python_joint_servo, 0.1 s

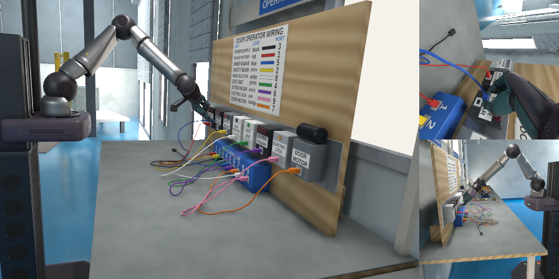R joints -23 45 -42 97 -76 -63 1, 662 55 195, 73 -1 -69, 0 100 -1, 3, tips 16 35 124, 16 60 125, 6 45 63, -10 43 56, -22 42 51. Torso joints 720. Base. Camera 228 -1247 392, 32 93 -21, 95 -31 6
arm.servo_j([-0.406, 0.792, -0.741, 1.690, -1.324, -1.103, 0.011])
arm.gripper.move(0.003)
arm.move_thumb(0.016, 0.035, 0.124)
arm.move_index(0.016, 0.060, 0.125)
arm.move_middle(0.006, 0.045, 0.063)
arm.move_ring(-0.010, 0.043, 0.056)
arm.move_little(-0.022, 0.042, 0.051)
torso.move(0.720)
base.move(0.000, 0.000, 0.000)

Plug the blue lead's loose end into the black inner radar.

arm.servo_j([-0.398, 0.804, -0.733, 1.688, -1.314, -1.111, -0.002])
arm.gripper.move(0.000)
arm.move_thumb(0.018, 0.052, 0.118)
arm.move_index(0.018, 0.043, 0.119)
arm.move_ring(-0.010, 0.042, 0.056)
arm.move_little(-0.021, 0.042, 0.052)
